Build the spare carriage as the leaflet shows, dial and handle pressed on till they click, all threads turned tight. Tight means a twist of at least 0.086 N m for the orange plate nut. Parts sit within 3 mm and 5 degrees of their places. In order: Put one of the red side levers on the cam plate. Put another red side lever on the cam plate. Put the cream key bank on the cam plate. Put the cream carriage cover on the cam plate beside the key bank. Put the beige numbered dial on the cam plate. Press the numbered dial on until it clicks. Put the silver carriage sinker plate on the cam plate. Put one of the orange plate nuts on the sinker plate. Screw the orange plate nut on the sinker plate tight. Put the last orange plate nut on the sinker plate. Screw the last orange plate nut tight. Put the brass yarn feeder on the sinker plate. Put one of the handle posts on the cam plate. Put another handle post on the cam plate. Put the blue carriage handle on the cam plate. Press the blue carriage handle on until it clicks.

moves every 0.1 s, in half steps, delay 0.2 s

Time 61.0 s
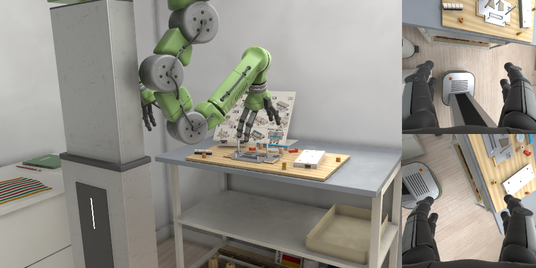C512 R550568580507593536582474551126t518426647i518574647m482574647r482426647e490554527 L461568634547587512577466446126t518574647i518426647m482426647r482574647e411557567

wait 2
R502500499499496498500
R503502498497492495500
R505504497495488491500
R508506498494484490500
R511508496492478486500
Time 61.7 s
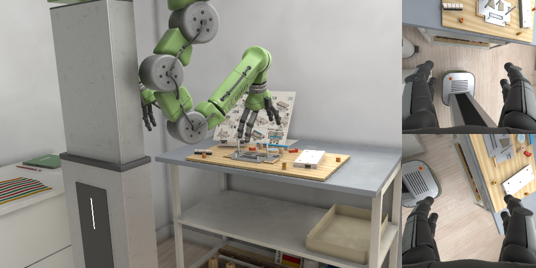C512 R550568580507593535579473555126t518426647i518574647m482574647r482426647e490554527 L461568634547587512577466446126t518574647i518426647m482426647r482574647e411557567

R513508495492474482500
R516508496489468481500
R519510497487464477500
R523510496484458475500
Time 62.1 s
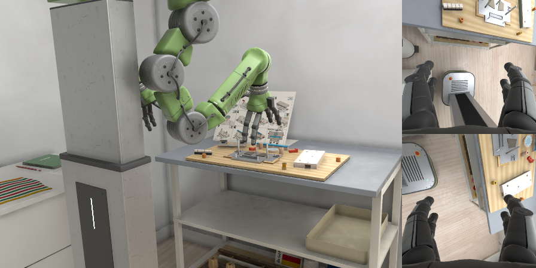C512 R553570579513594531562468572126t518426647i518574647m482574647r482426647e490554527 L461568634547587512577466446126t518574647i518426647m482426647r482574647e411557567

R526510497482454471500
R529510498479448470500
R530508500477444467500
R532506500474440466500
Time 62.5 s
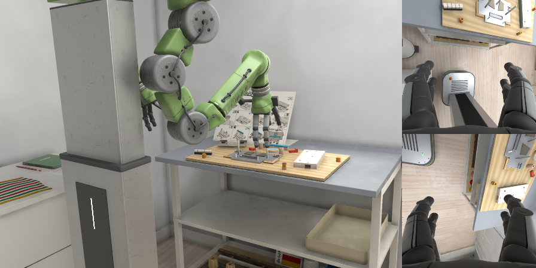C512 R559573578522594524527470592126t518426647i518574647m482574647r482426647e491554527 L461568634547587512577466446126t518574647i518426647m482426647r482574647e411557567

R534504504471436464500
R536502507467432461500
R539500508462428460500
R540504503452426456500
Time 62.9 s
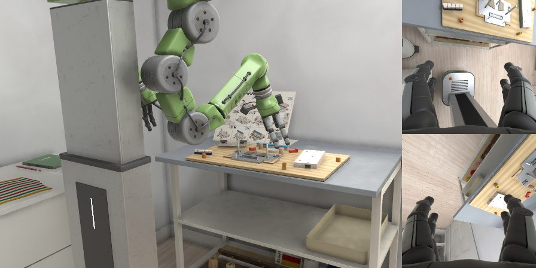C512 R567574579537591518475492596126t518426647i518574647m482574647r482426647e491554526 L461568634547587512577466446126t518574647i518426647m482426647r482574647e411557567

R535514481443438451500
R518524442438464445500
R504514413440484437500
R494488412445484430500
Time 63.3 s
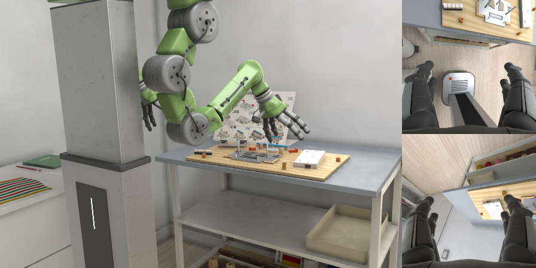C512 R575577574561579503443542570126t518426647i518574647m482574647r482426647e487555520 L461568634547587512577466446126t518574647i518426647m482426647r482574647e411557567

R487458432449472425500
R476434465452456422500e475462368
R464420509452438422500
R461416561453430428500
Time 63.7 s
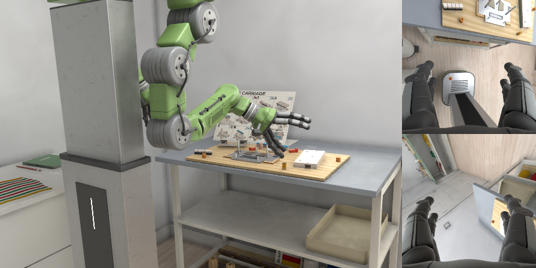C512 R574570560591542494463584539126t518426647i518574647m482574647r482426647e478549495 L461568634547587512577466446126t518574647i518426647m482426647r482574647e411557567

R467420605453434437500
R468430632453440439500
R462440642451444440500e502514533
R451456642448446440500e503514537 L499500503
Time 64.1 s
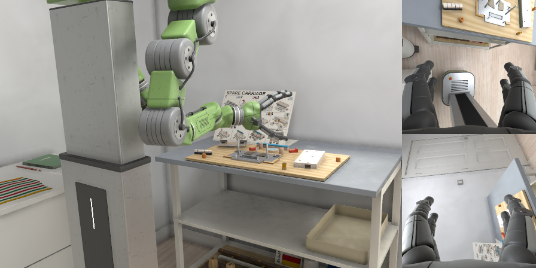C512 R566550580592495539508599492126t518426647i518574647m482574647r482426647e479546486 L461568634547587512577466446126t518574647i518426647m482426647r482574647e411558568

R439478632444448440500e501514538
R431500623441448439500e501516538
R428520613439450440500e502512540 Le499500498
R430542601436452442500
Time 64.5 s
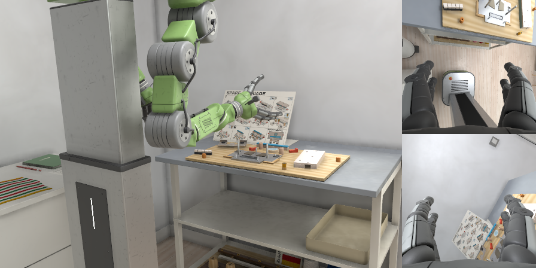C512 R556544607569484570551580468126t518426647i518574647m482574647r482426647e481549494 L461568634547587512577466446126t518574647i518426647m482426647r482574647e411557567

R436562586433454441500
R444578568432456444500
R455590550431456447500
R468586536436460458500
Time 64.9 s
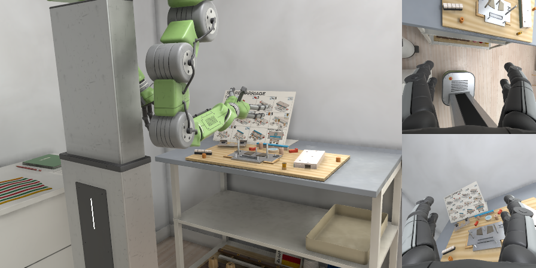C512 R539558630534505594591524466126t518426647i518574647m482574647r482426647e483551502 L461568634547587512577466446126t518574647i518426647m482426647r482574647e411557567

R479562537448464481500
R488530541460468502500
R490504540467470511500
R491490533471472514500
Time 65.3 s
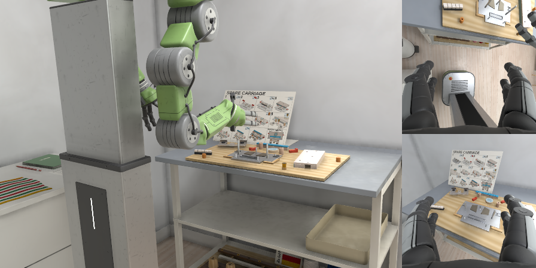C512 R533572638511537592599498489126t518426647i518574647m482574647r482426647e488554514 L461568634547587512577466446126t518574647i518426647m482426647r482574647e411557567

R494484522472474511500
R498482508471474505500
R501488493468472495500
R503502476466466484500
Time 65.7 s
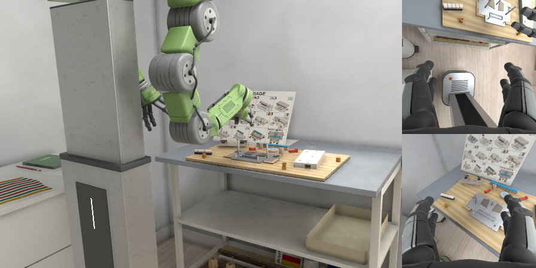C512 R532570643490555583600505508126t518426647i518574647m482574647r482426647e496553529 L461568634547587512577466446126t518574647i518426647m482426647r482574647e411557567

R508514461466462476500
R513518454467458473500
R517516449467458473500
R523510446469460474500
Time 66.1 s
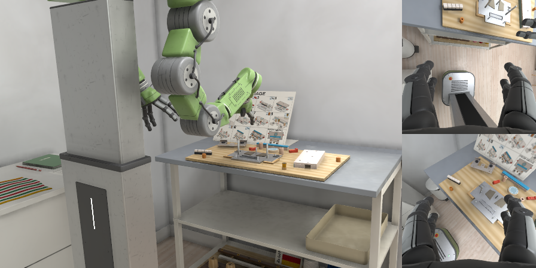C512 R533573636481575563594495535126t518426647i518574647m482574647r482426647e502549537 L461568634547587512577466446126t518574647i518426647m482426647r482574647e411557567

R526504444472462474500
R530500447473464476500
R533496448472466479500
R534494449475466480500
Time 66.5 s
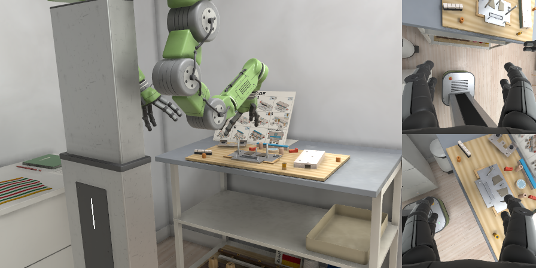C512 R539574624482590540578489561126t518426647i518574647m482574647r482426647e506545542 L461568634547587512577466446126t518574647i518426647m482426647r482574647e411557567

R533492452476468481500
R534488454479472482500
R533486456480474484500
R531486462481476486500
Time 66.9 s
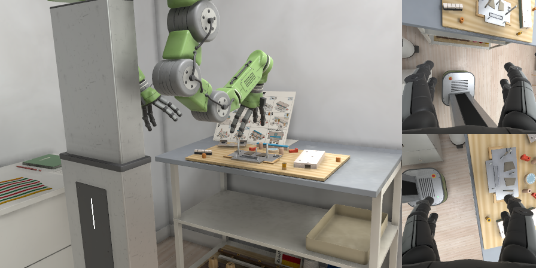C512 R547572613488597521561491579126t518426647i518574647m482574647r482426647e509540545 L461568634547587512577466446126t518574647i518426647m482426647r482574647e411557567

R529486466483480486500
R525486470487482489500
R522486474488484491500
R521488479489488492500
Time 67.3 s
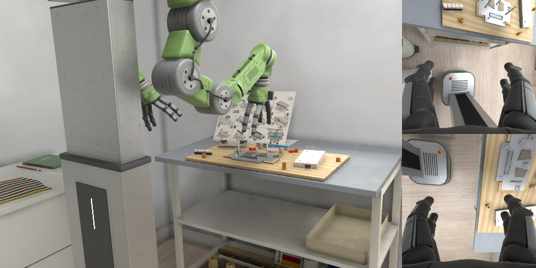C512 R553570606494599509548495588126t518426647i518574647m482574647r482426647e510535546 L461568634547587512577466446126t518574647i518426647m482426647r482574647e411557567

R516490484492490493500
R511490487494492494500
R506494490495496496500
R502496495
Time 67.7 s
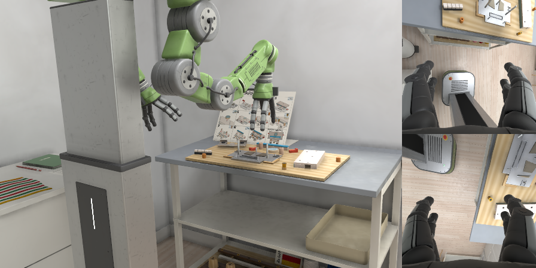C512 R557567602499600501539499592126t518426647i518574647m482574647r482426647e511533546 L461568634547587512577466446126t518574647i518426647m482426647r482574647e411557567

hold
hold
hold
hold
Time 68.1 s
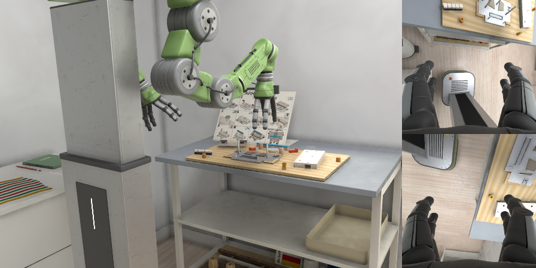C512 R558567601500600500538500592126t518426647i518574647m482574647r482426647e511532546 L461568634547587512577466446126t518574647i518426647m482426647r482574647e411557567

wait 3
R499498498500498500500
L499502503
L499506510501496502500
L498510522503492505500
L500512532506490506500
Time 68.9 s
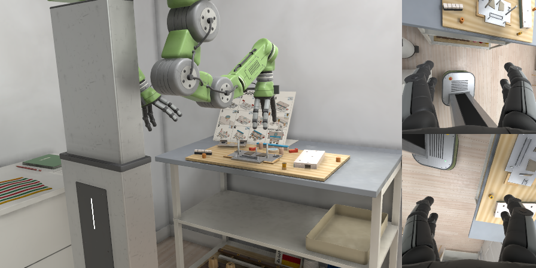C512 R558567601500600500538500593126t518426647i518574647m482574647r482426647e511532546 L461568635546588512578466447126t518574647i518426647m482426647r482574647e411557568

L501516543507488508500
L502518554509484509500
L508518564512482509500
L513516573514480508500
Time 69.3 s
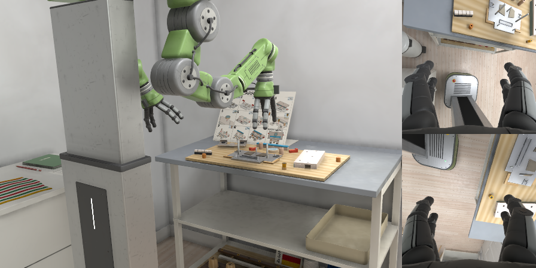C512 R558567601500600500538500593126t518426647i518574647m482574647r482426647e511532546 L461572645540589520584473453126t518574647i518426647m482426647r482574647e412559573

L520512581517478506500
L528508587524476505500
L540500592526474502500
L553490596530474497500
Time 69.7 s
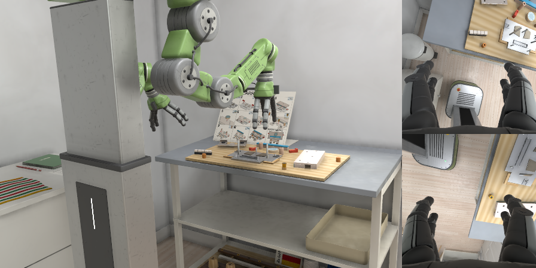C512 R558567601500600500538500593126t518426647i518574647m482574647r482426647e511532546 L466575663530588537592483464126t518574647i518426647m482426647r482574647e415562583

L570480596535476492500
L588468593538478486500
L607454585538482479500
L628440573541488470500
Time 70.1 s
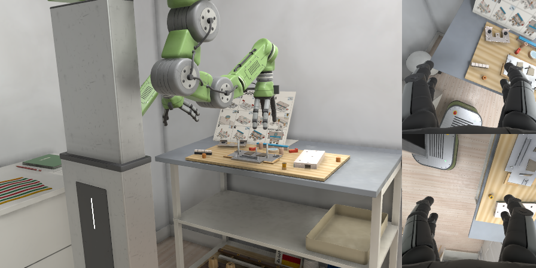C512 R558567601500600500538500593126t518426647i518574647m482574647r482426647e511532546 L483570687526572564597484479126t518574647i518426647m482426647r482574647e422563595

L638440556543496470500
L636466539543504478500
L624508521543514495500
L605522508547522506500
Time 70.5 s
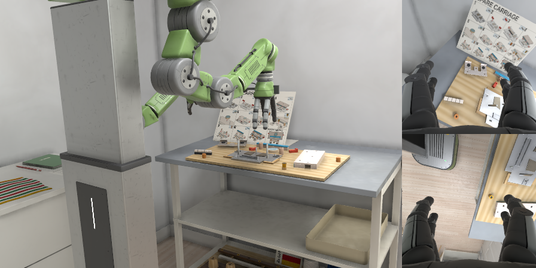C512 R558567601500600500538500593126t518426647i518574647m482574647r482426647e511532546 L512561699534546582594475475126t518574647i518426647m482426647r482574647e434562603

L578490509557524507500
L551440510567524506500
L547412499572528506500
L574402477565538498500
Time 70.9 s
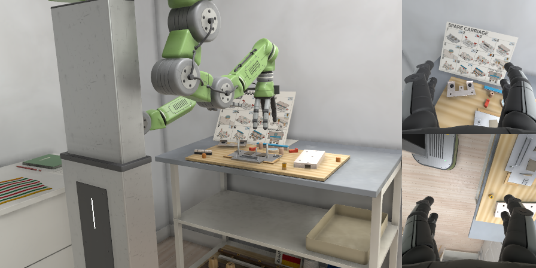C512 R558567601500600500538500593126t518426647i518574647m482574647r482426647e511532546 L529554701547511588588497453126t518574647i518426647m482426647r482574647e437562603

L614400455549550489500
L642408435532562484500
L650424417521568488500
L638452407511568499500
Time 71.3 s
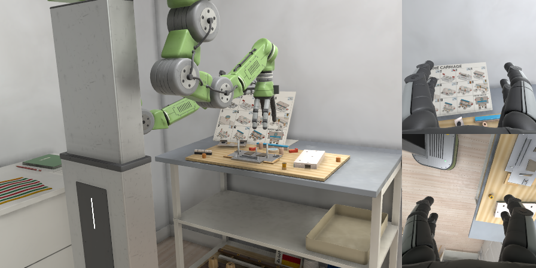C512 R558567601500600500538500593126t518426647i518574647m482574647r482426647e511532546 L551536692572483567569509428126t518574647i518426647m482426647r482574647e444560607

L638470389503576510500
L643486366496586525500e565326535
L638514348487590542500
L610554361478578560500
